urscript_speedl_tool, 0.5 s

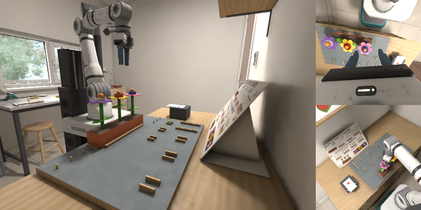R -165 -51 730, 0 100 0, 17 0 99, 60. Camera 281, 0 21 98, 100 -2 0

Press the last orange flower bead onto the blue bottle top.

halt
